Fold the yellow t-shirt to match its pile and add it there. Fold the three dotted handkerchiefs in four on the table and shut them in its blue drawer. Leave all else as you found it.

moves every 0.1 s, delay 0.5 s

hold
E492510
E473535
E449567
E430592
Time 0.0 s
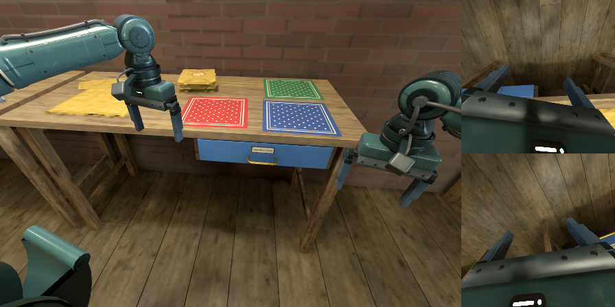C538 R575587324500600500408500540110e615541261 L456573360500600500408500540110e399529312 E524538

E424599
E435585
E459554
hold
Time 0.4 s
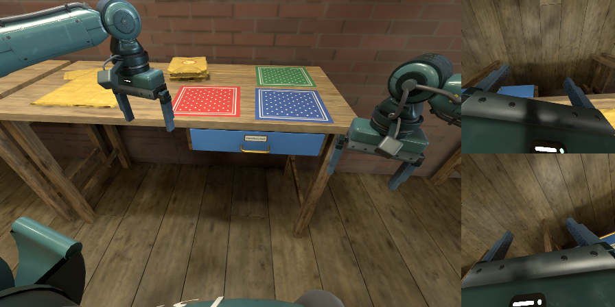C545 R565584332500600500405500531110e612539273 L443571356500600500405500531110e392527303 E518545

hold
hold
hold
hold
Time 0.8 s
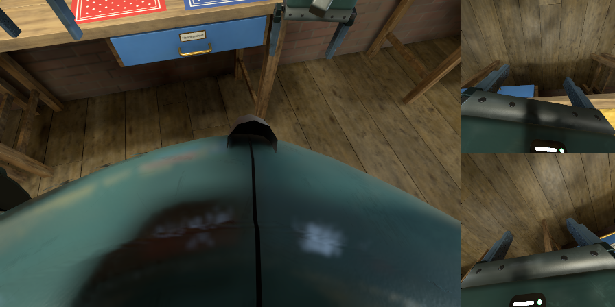C567 R533578350500600500400500502110e595532307 L410564339500600500400500502110e376520273 E501567

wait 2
R500496500e500496500 L500496500e500496500
R500490500e500490500 L500490500e500490500
R500484500e500484500 L500484500e500484500
R500479500e500480500 L500479500e500480500
R500474500e500477500 L500474500e500478500
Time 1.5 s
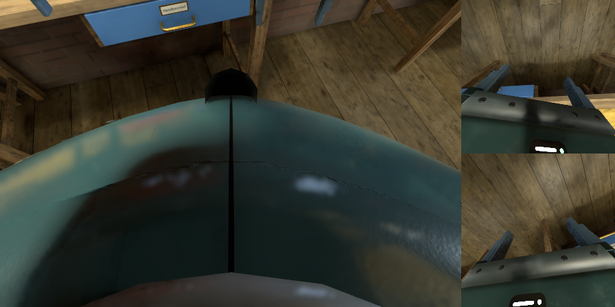C569 R531577351500600500400500500110e593532310 L407564337500600500400500500110e375519271 E500569

R500475500e500477500 L500475500e500477500
R500477500e500477500 L500478500e500478500
R500478500e500478500 L500478500e500478500
R500477500e500478500 L500477500e500478500
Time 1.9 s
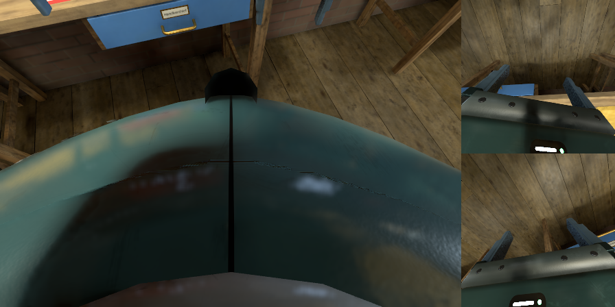C569 R531577351500600500400500500110e593530310 L407563337500600500400500499110e375518271 E500569

R500479500e500479500 L500479500e500478500
R500479500e500478500 L500479500e500478500
R500479500e500478500 L500479500e500478500
R500479500e500478500 L500479500e500478500
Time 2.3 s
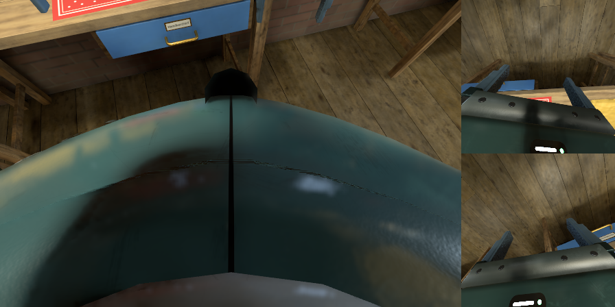C569 R531576351500600500400500500110e593530310 L407562337500600500400500500110e375518271 E500569

R500480500e500479500 L500480500e500479500
R500484500e500481500 L500483500e500480500
R500490500e501487500 L500490500e499486499
R500496500 L500496500
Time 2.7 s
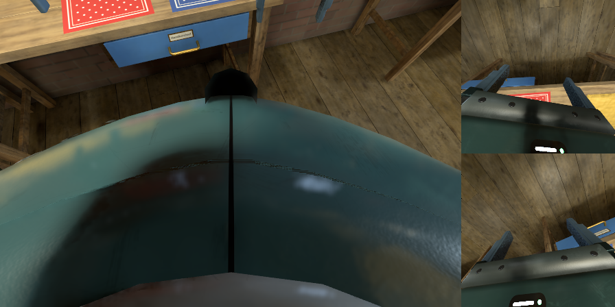C569 R531576351500600500400500500110e593530310 L407562337500600500400500500110e375518271 E500569

hold
L500500500
hold
hold
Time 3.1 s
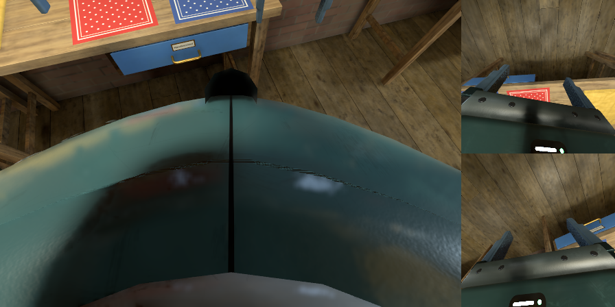C569 R531577351500600500400500500110e593531310 L407563337500600500400500500110e375519271 E500569

E500497
E500479
E500449
E500421
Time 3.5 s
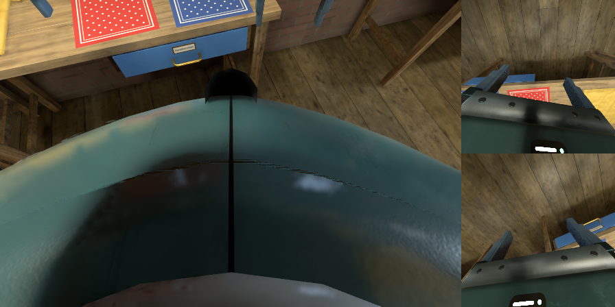C569 R531577351500600500400500500110e593532310 L407564337500600500400500500110e375520271 E500569

E500409
E500419
E500447
hold
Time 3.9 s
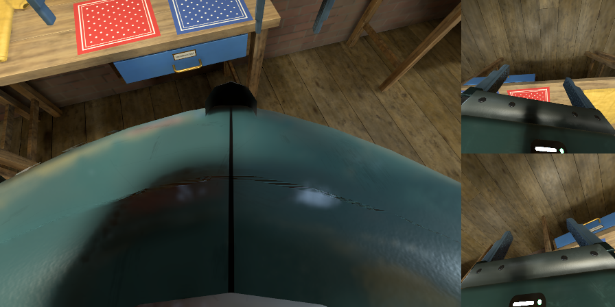C564 R531579350500600500400500500110e593533309 L407565336500600500400500500110e375521269 E500564

hold
hold
hold
hold
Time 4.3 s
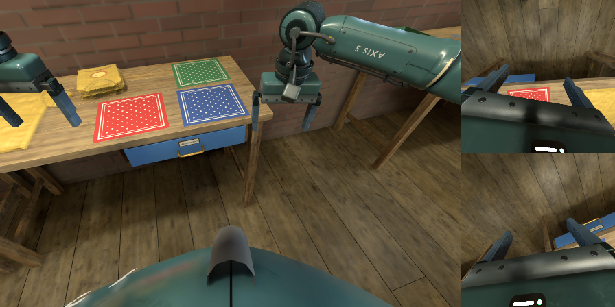C544 R531585346500600500400500500110e593540305 L407572332500600500400500500110e375528266 E500544

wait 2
B500501500
B501503501
R500500500 B502506502
B503508502
B504510503
B505512503
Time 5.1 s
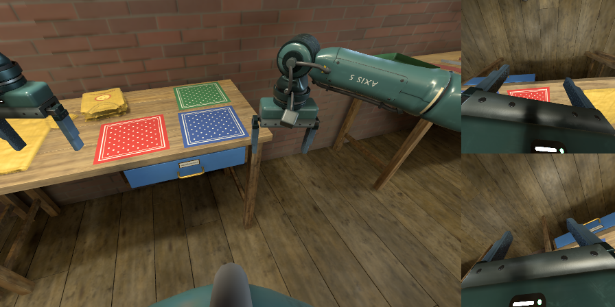C542 R531586346500600500400500500110e593540304 L407572332500600500400500500110e374528265 E500542

B506515504
B507517505
B507519505
B508520505
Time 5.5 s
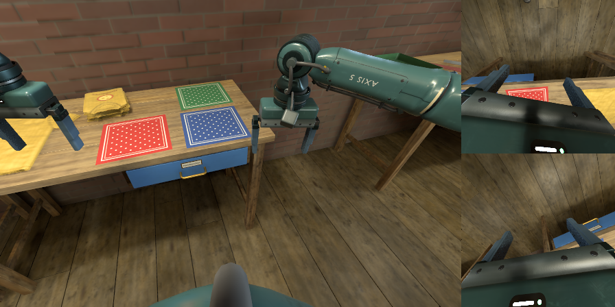C542 R531586346500600500400500500110e592540305 L407572332500600500400500500110e374528265 E500542

B508522506
B509524507
B510527507
B511528508
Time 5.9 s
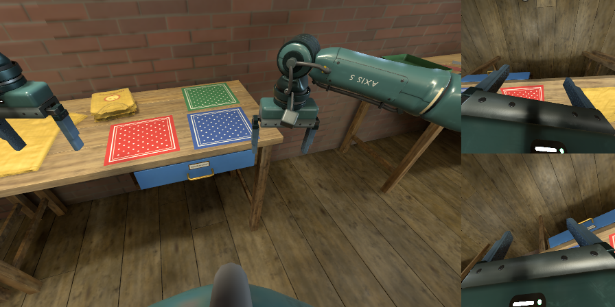C542 R531586346500600500400500500110e592540305 L407572332500600500400500500110e373528266 E500542

B511529508
B512531508
B512533509
B512534509
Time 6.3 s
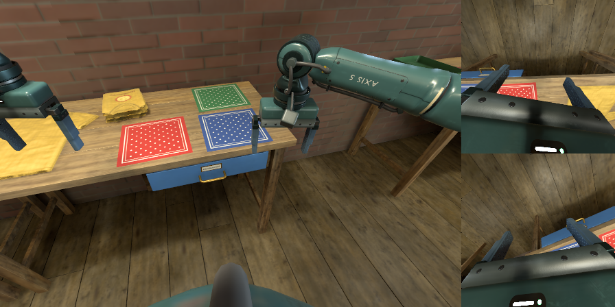C542 R531586346500600500400500500110e591540305 L407572332500600500400500500110e373528266 E500542

B513534509
B514535510
B514537510
B514538510
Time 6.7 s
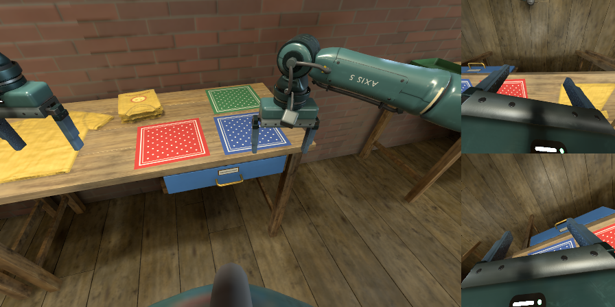C542 R531586346500600500400500500110e591540305 L407572332500600500400500500110e372528266 E500542

B514538510
B514538511
B515539511
B515539511
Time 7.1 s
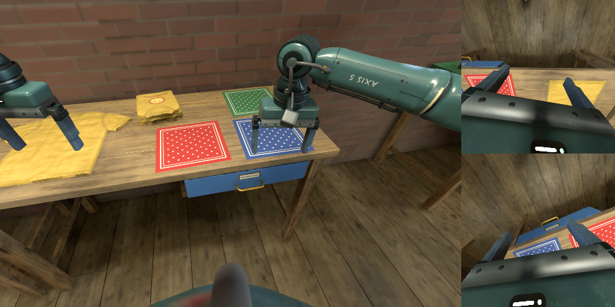C542 R531586346500600500400500500110e590540305 L407572332500600500400500500110e372528266 E500542

B515540511
B515540511
B515539510
B514539510
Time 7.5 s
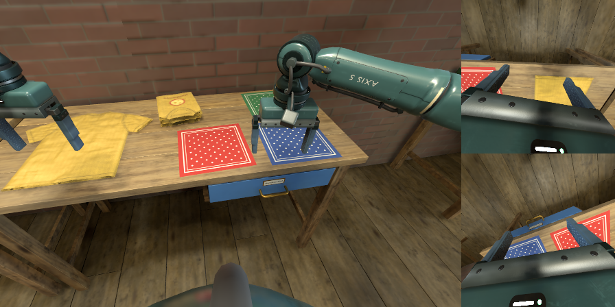C542 R531586346500600500400500500110e590540306 L407572332500600500400500500110e372528266 E500542

B514539511
B514538511
B514537510
B514536510
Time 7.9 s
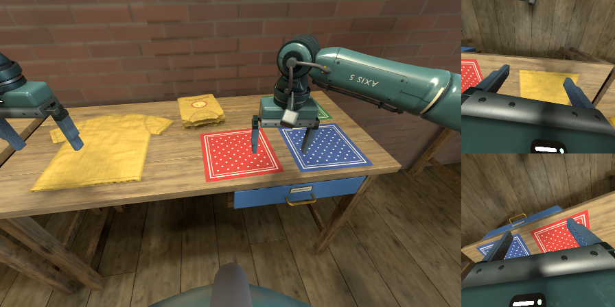C542 R531586346500600500400500500110e593540304 L407572332500600500400500500110e375528265 E500542

B514536510
B513535509
B513534509
B512532509
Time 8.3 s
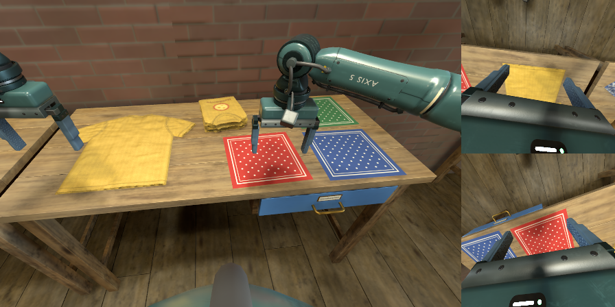C542 R531586346500600500400500500110e591540305 L407572332500600500400500500110e373528266 E500542

B512531508
B511529508
B510528508
B510526507
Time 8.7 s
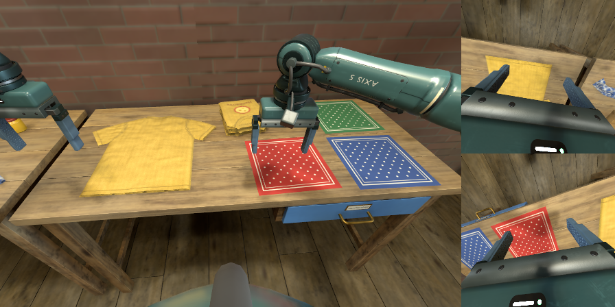C542 R531586346500600500400500500110e593540304 L407572332500600500400500500110e375528265 E500542

B510524506
B509523506
B508521506
B507519505
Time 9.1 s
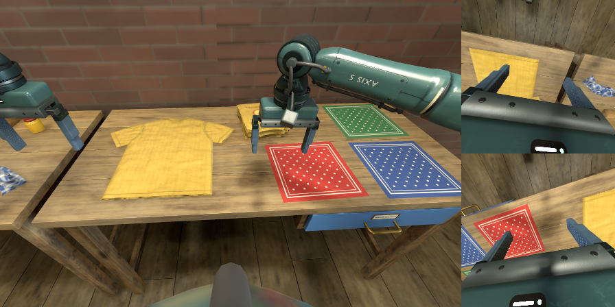C542 R531586346500600500400500500110e593540304 L407572332500600500400500500110e375528265 E500542

B506516505
B505514504
B505512503
B504510503
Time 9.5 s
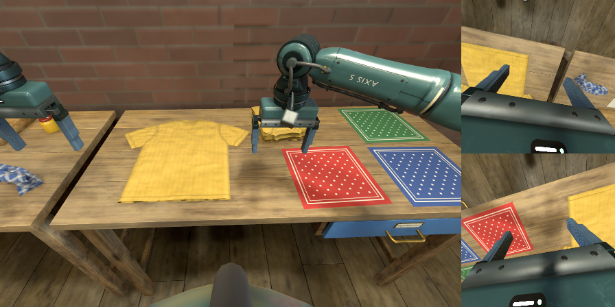C542 R531586346500600500400500500110e592540305 L407572332500600500400500500110e373528265 E500542

B503508502
B502506501
B501504501
hold
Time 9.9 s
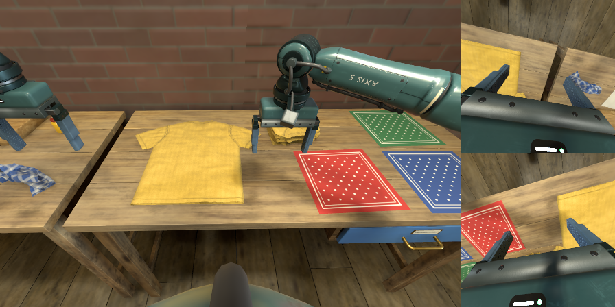C542 R531586346500600500400500500110e592540305 L407572332500600500400500500110e374528266 E500542

hold
hold
R492500496500507500500 L502502502500499500500
R484500492500514500495 L504504504500497500495
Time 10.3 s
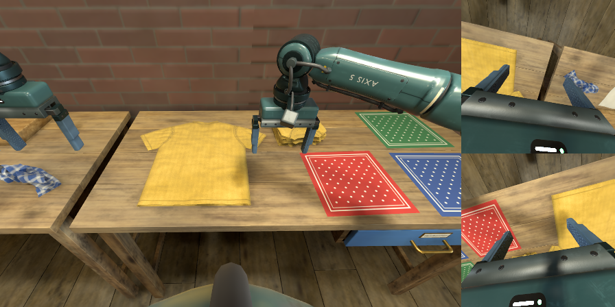C542 R531586346500600500400500500110e593540304 L407572332500600500400500500110e375528265 E500542

R481500491500517500500 L504504505500497500500
R481500491500517500493 L504504505500497500497
R482500491500517500500 L505504505500497500500
R482501491500517500497 L505504505500497500497
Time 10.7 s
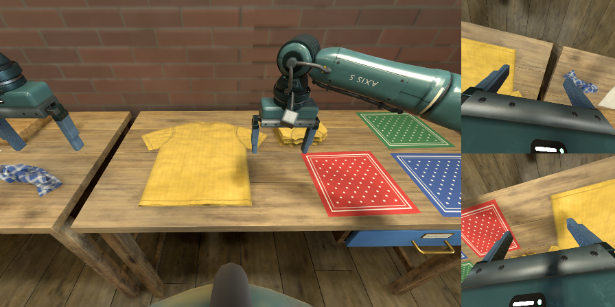C542 R530586345500600500400500504110e592540305 L408572332500600500400500499110e375528266 E500542

R482501491500517500500 L504504505500497500500
R482501490500516500500 L504504504500497500500
R483501490500516500500 L505504504500497500500
R483501491500517501495 L505504505500498500495
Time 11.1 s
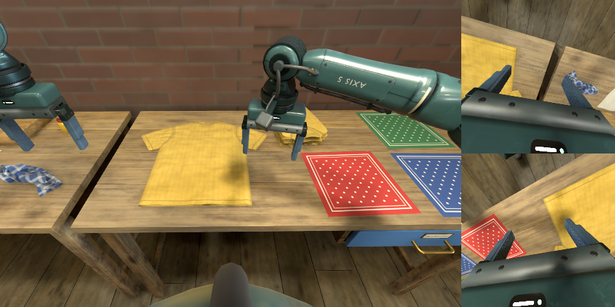C542 R521586341500600500405500530103e588540307 L410574334500600500400500494103e376528268 E500542

R483501491500517501500 L504504505500498500500
R483501491499517500500 L504504505500497500500
R483501490499517500500 L505504505500497500500
R484501491500517500495 L505504505500497500495
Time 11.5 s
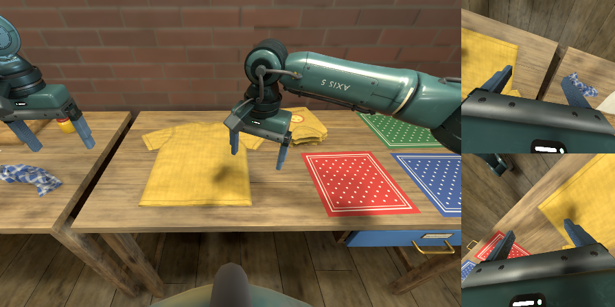C542 R514586337501600501416500554100e583540309 L412576336500600500401499490100e377528270 E500542

R484501491500516500500 L505504504500497500500
R484501491500516500500 L504504504501497500500
R484502490500517500500 L504504505501497500500
R485502490500517500495 L505504505500497499495
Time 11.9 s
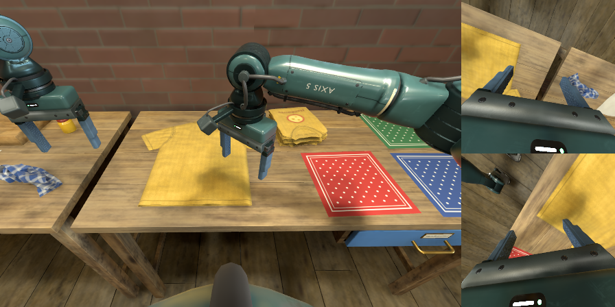C542 R507587333500600500430500572095e577540310 L413578339499600500401499486095e379528273 E500542

R485501491500517500500 L505504505500497499500
R485501490500517500500 L505504505500497500500
R485501490500517500500 L504504505500497500500
R485502490500516500495 L504504505500497500495
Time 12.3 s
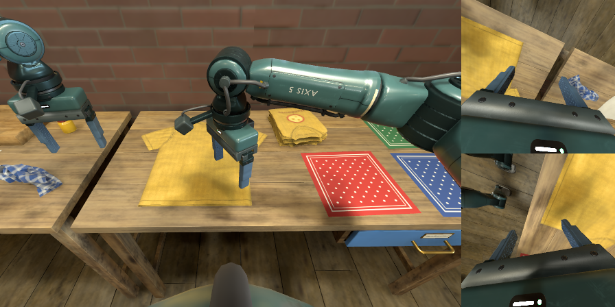C542 R499587328500600500454500589090e571540311 L416580341499600500402499481090e380528275 E500542

R485502491500516500500 L505504504500498500500
R486501491500517500500 L505504504500498500500
R486501490500517501500 L504504505500497500500
R486502490500517501495 L504504505500497500495
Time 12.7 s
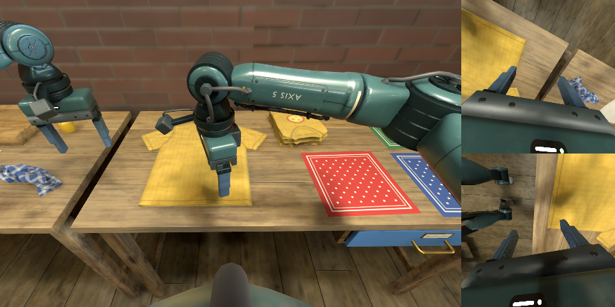C542 R492588324500600500478500598085e566540312 L418582343500600500403500476085e381528277 E500542

R486502490500516500500 L505504505500497500500
R487502490500516500500 L505504505500497500500
R487502490500517500500 L504504504500497500500
R487503490500517500495 L504504504500497500495
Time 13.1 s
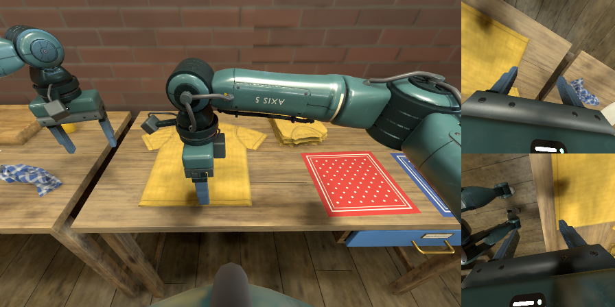C542 R486589320500600500501500600080e560540312 L420583345500600500404500473080e383528280 E500542

R487503490500516500500 L504504505500497500500
R487503490500516500500 L505504505500497500500
R487503490500517500500 L505504505500497500500
R487504490500517500495 L504503505500497500495
